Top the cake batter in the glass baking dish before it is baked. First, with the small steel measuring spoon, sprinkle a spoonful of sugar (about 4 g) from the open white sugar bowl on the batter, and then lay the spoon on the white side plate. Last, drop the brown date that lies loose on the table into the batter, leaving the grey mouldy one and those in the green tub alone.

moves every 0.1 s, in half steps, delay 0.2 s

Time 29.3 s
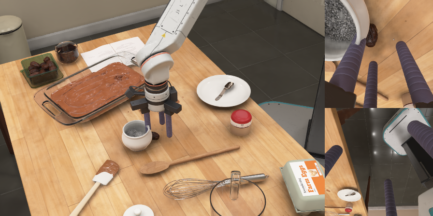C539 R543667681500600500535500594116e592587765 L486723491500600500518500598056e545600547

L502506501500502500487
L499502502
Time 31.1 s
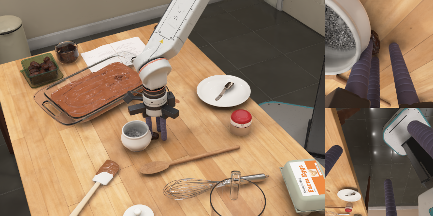C539 R543667681500600500535500594116e592587765 L484726491500600500519500598033e543604546

hold
hold
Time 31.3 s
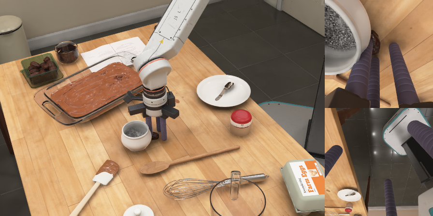C539 R543667681500600500535500594116e592587765 L484726491500600500519500598033e543604546

hold
L503496504500500500493
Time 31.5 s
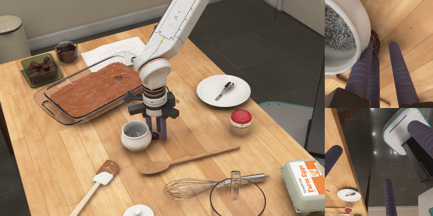C539 R543667681500600500535500594116e592587765 L484726491500600500519500598033e543604546

L502496505
hold
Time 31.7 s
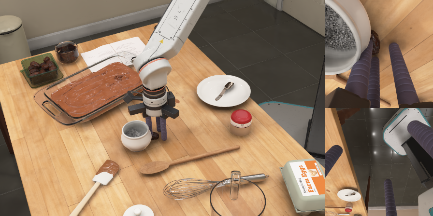C539 R543667681500600500535500594116e592587765 L484726491500600500519500598033e543604546

hold
hold
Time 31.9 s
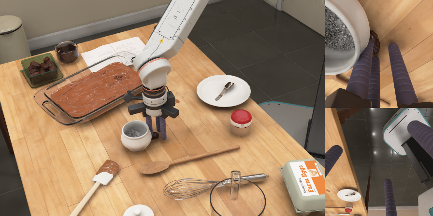C539 R543667681500600500535500594116e592587765 L484726491500600500519500598029e543604546

hold
hold
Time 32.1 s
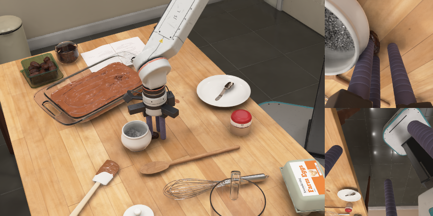C539 R543667681500600500535500594116e592587765 L484726491500600500519500598028e543604546

L506496505
L510492507
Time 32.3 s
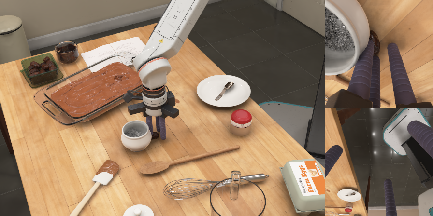C539 R543667681500600500535500594116e592587765 L484726491500600500519500598028e543604546

L514484513
L516478518
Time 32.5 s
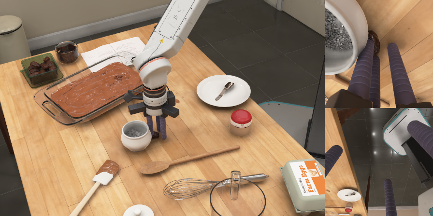C539 R543667681500600500535500594116e592587765 L485726492500600500519500598028e543604546

L512468526
L507458532
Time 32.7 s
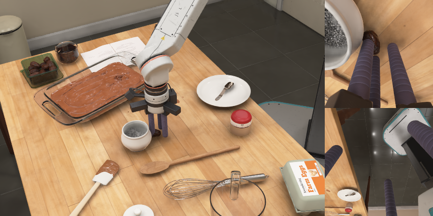C539 R543667681500600500535500594116e592587765 L486724493500600500519500598028e544601547

L500448538
L491444542
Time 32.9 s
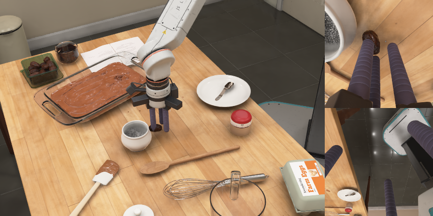C539 R543667681500600500535500594116e592587765 L487721496500600500519500598028e545597548

L479448545e489476537
L466458548e482488538
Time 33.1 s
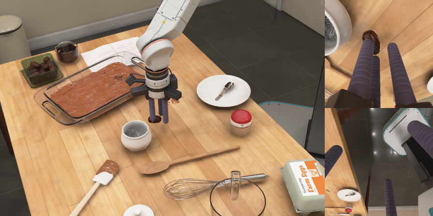C539 R543667681500600500535500594116e592587765 L486715500499600500519500598028e545592552

L451466552e477500535
L441474554
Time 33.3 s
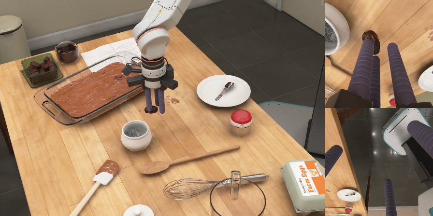C539 R543667681500600500535500594116e592587765 L483710505500600500519500598028e545588556

L436478556
L433480557
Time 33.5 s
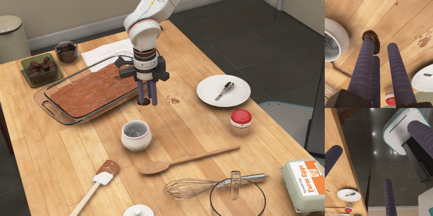C539 R543667681500600500535500594116e592587765 L477707511500600500519500598028e543587560

L432480559
L433480557
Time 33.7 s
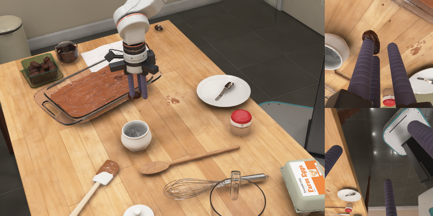C539 R543667681500600500535500594116e592587765 L470705517500600500519500598028e540589563

L434482555
L437486554
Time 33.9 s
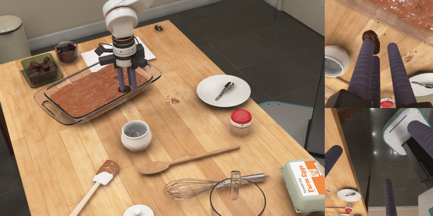C539 R543667681500600500535500594116e592587765 L462703523500600500519500598028e537591567

L446498548
L457510539
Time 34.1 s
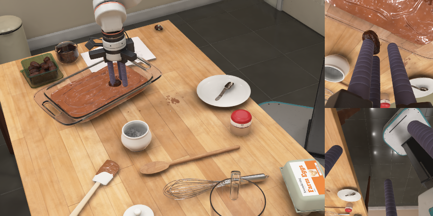C539 R543667681500600500535500594116e592587765 L454701529500600500519500598028e534594570

L469526532
L479538526
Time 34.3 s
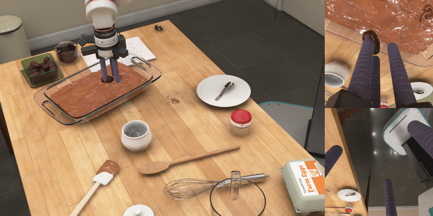C539 R543667681500600500535500594116e592587765 L448702534501600500519500598028e531597573

L486542520
L491536514
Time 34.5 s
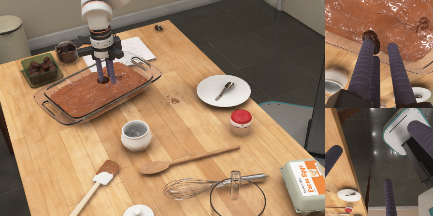C539 R543667681500600500535500594116e592587765 L445706537501600500519500598028e529602574

L496526509
L499514506
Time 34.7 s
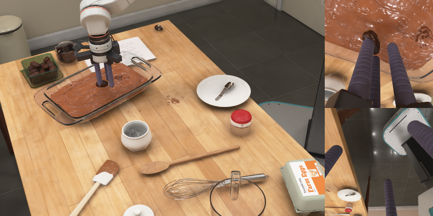C539 R543667681500600500535500594116e592587765 L443711539501600500519500598028e527606575

L502504505
hold
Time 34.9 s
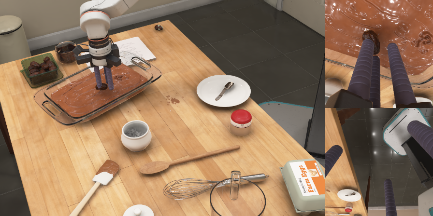C539 R543667681500600500535500594116e592587765 L443714539500600500519500598028e526608575

hold
hold
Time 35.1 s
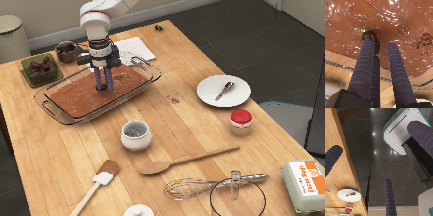C539 R543667681500600500535500594116e592587765 L442714540500600500519500598028e526609575

hold
hold
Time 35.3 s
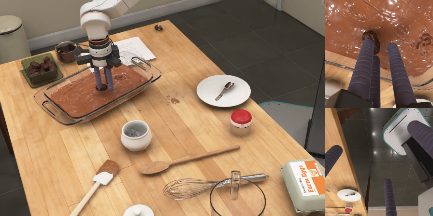C539 R543667681500600500535500594116e592587765 L442714540500600500519500598028e526609575

hold
hold
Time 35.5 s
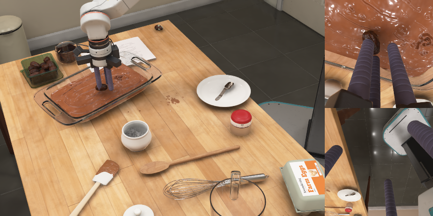C539 R543667681500600500535500594116e592587765 L442714540500600500519500598028e526609575

L504496502500500500522
hold
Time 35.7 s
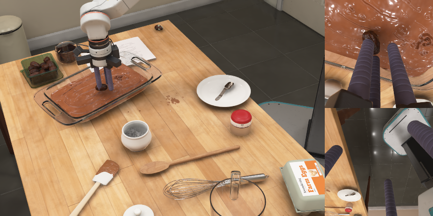C539 R543667681500600500535500594116e592587765 L442714540500600500519500598028e526609575

hold
hold
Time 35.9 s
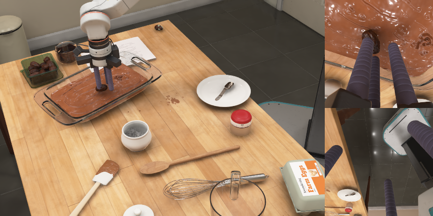C539 R543667681500600500535500594116e592587765 L442714540500600500519500598040e526609575

L504492502500500500508
L504482502
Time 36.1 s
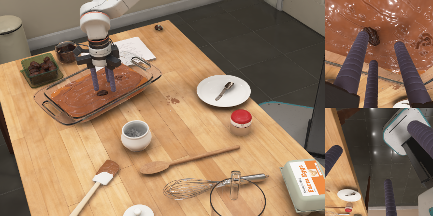C539 R543667681500600500535500594116e592587765 L442714540500600500519500598050e526609575

L504468502499500502508
L505454503
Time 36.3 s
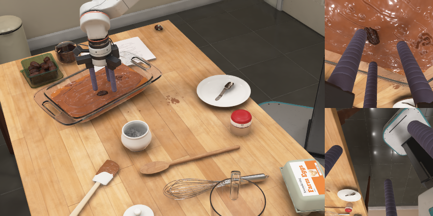C539 R543667681500600500535500594116e592587765 L442713540500600500519500598058e526609575

L506440501500500500504
L504428500e506480505
